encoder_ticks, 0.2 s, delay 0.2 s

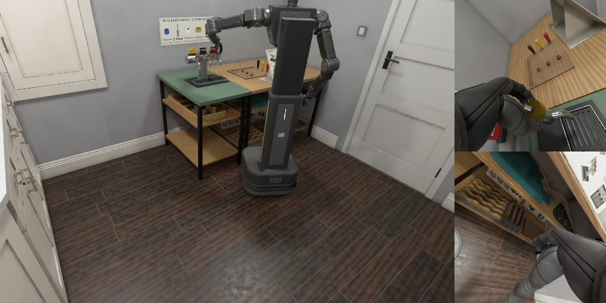R joints -40 13 0 83 1 -11 -2, 164 -299 660, -7 -19 -98, 99 13 -10, 81, tips 13 -10 103, 18 89 104, 3 90 105, -11 90 102, -24 88 86. L joints 53 68 -67 74 108 -49 -51, 536 415 991, -1 2 -100, -74 68 2, 28, tips 13 -20 104, 19 -61 105, 5 -60 105, -8 -34 48, -18 -34 43. Torso joints 863. Base. Camera -1794 636 1515, 83 -12 -55, -12 -99 5
1595,2192,2050,2997,2061,1918,2028,81,13,-10,103,18,89,104,3,90,105,-11,90,102,-24,88,86,2653,2817,1288,2895,3272,1492,1471,28,13,-20,104,19,-61,105,5,-60,105,-8,-34,48,-18,-34,43,863,0,0,2048

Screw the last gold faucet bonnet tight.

1594,2192,2050,2997,2061,1919,2028,81,13,-10,103,18,89,104,3,90,105,-11,90,102,-24,88,86,2665,2760,1319,2781,3354,1344,1220,13,15,-44,96,18,-46,102,5,-46,101,-8,-35,47,-18,-35,43,863,0,0,2048
